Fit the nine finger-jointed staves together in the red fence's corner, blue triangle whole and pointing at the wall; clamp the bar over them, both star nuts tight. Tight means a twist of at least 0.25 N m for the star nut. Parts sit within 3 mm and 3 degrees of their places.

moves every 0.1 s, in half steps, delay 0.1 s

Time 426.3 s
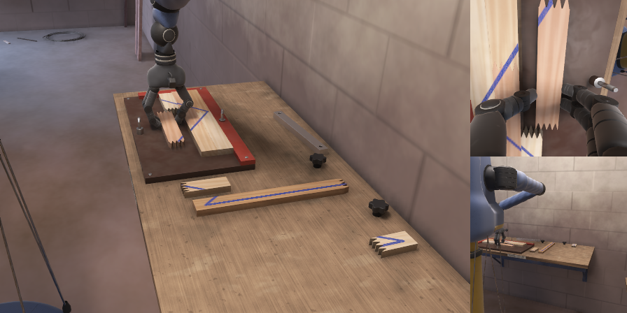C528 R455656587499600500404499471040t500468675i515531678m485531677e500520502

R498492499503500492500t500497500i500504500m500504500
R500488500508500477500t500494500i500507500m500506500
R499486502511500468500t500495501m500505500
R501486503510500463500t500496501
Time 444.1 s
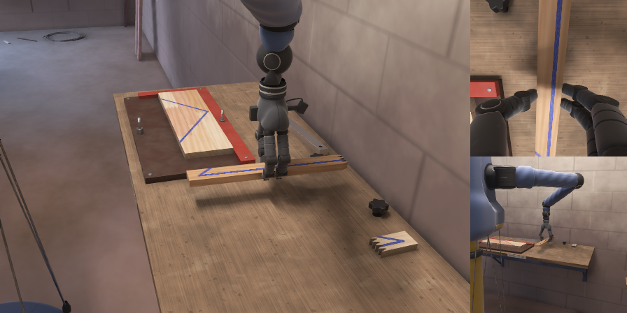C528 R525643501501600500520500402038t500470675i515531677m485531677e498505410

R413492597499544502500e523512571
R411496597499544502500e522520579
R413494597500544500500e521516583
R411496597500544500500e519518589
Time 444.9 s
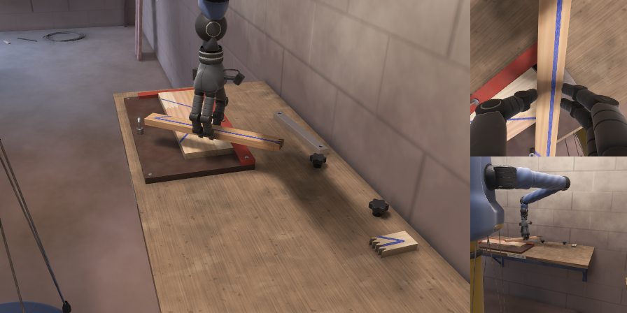C528 R488639542500600499457499410039t500469675i515530678m485531678e506510446

R410496599502544501500t500525491e501520606
R411496595500542500500t500524492i500480494m500480494e495524608
R412496593500542500500i500481494m500481494e491528602
R416494594502542501500e485508613
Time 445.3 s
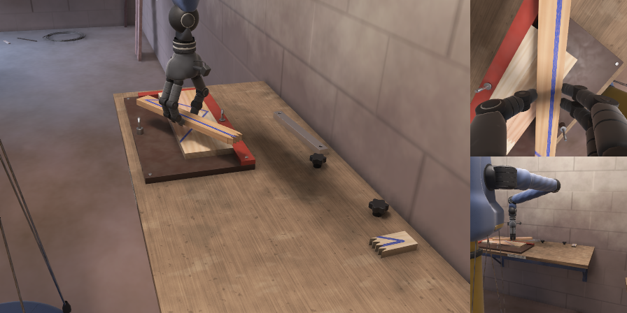C528 R470639562499600499430499428039t500469675i515530678m485530678e506514470

R416498592502542501500t500523492e480486618
R415502592500542500500i500482494m500482494e473496620
R421508585500540500500e471520604
R435528569500532500500t500522493i500482495m500482495
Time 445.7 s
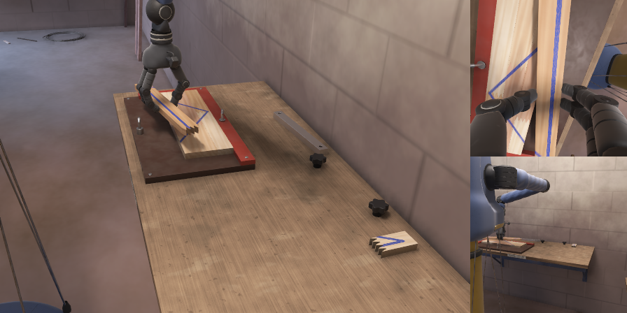C528 R452639582499600499411499454039t500469676i515530678m485530678e502514496

R455538546502522501500
R477534524
R491528508502504501500
hold
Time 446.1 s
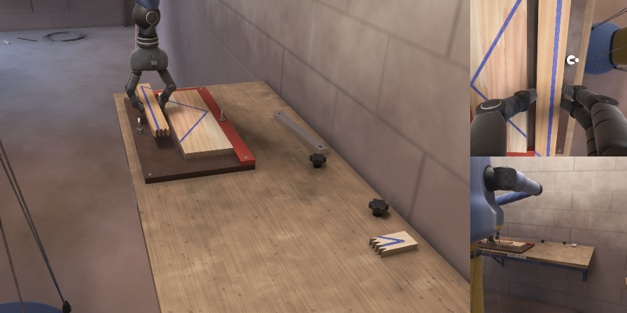C528 R442646593498600500405498470039t500469676i515530678m485530678e497522509

hold
hold
hold
R498506499
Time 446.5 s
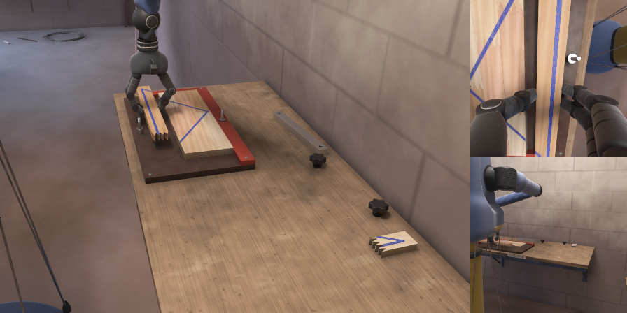C528 R442648593498600500404498471039t500469676i515530678m485530678e497524509

R499514497
R499522497
R499524497
R496522499
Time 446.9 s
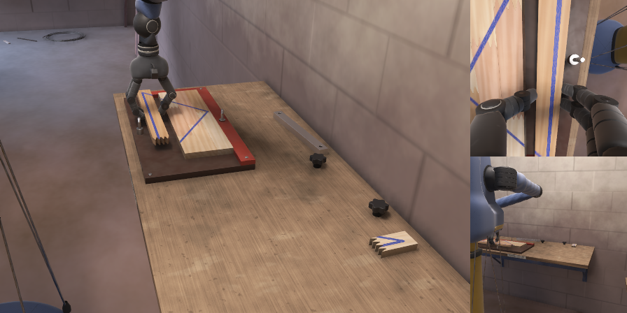C528 R442652593498600500404498471039t500469676i515530678m485530678e497526509

R496516501501500498500
R497508501
R497500501
hold
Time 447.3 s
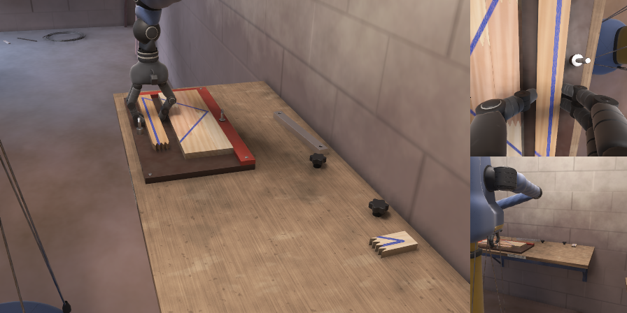C528 R442656593499600500404499471039t500469676i515530678m485530678e497529509

hold
Rt500516495i500487496m500487496
R497496501t500506499i500496499m500496499
Rt500499500i500501500m500501500
R497494501501500498500t500498500i500502500m500502500
R497490501505500485500t500497500i500503500m500503500
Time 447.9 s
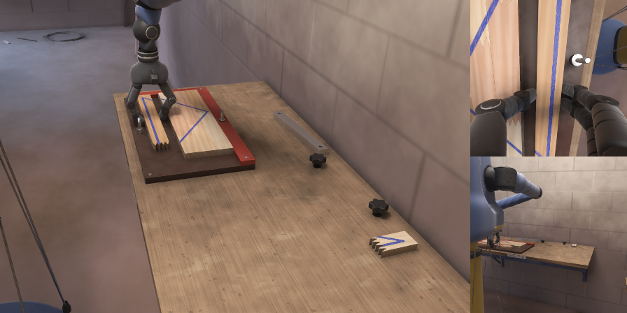C528 R442655593499600500404499471043t500467676i515532678m485532678e497529509

R499488502508500471500t500497500i500504500m500504500e488476536
R501486503510500465500t500494500i500506500m500506500e478450558
R505488504510500465500e473438569
R519490506505500479500e483458539
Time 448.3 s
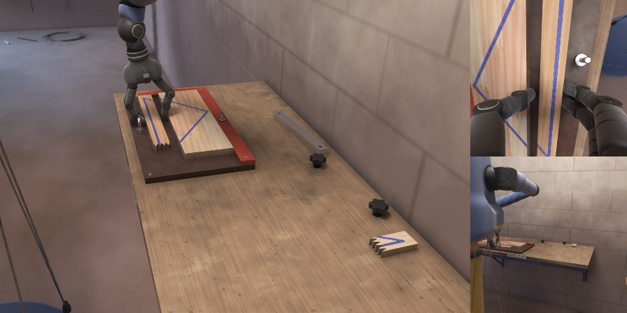C528 R444653593519598507406520472052t500462676i515537678m485537678e494523516

R528496510501500492500e498484506
R533498509
R525498506
R515496505
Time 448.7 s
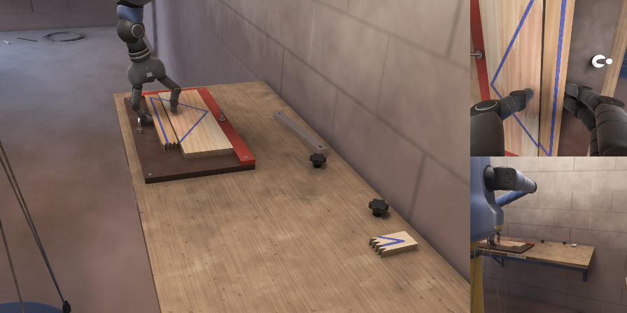C528 R450653595525597508408526472056t500460676i515539678m485539678e492517521

R507496504
R491494501i500497500m500497500
R478488497i500496500m500495500
R477468494499500502500i500496500
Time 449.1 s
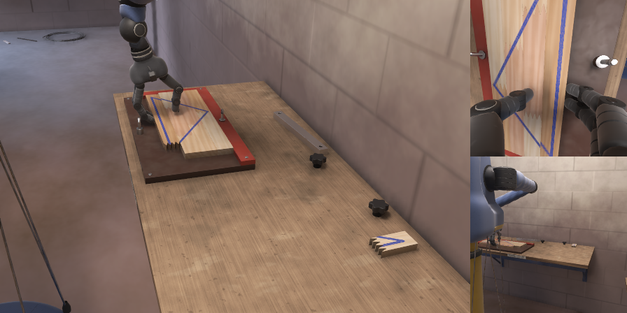C528 R450652595525597508408526472058t500460676i515540678m485540678e493516520

R484450497499500504500i500499500m500499500
R494450498498500506500
R496464501497500508500
R497480501
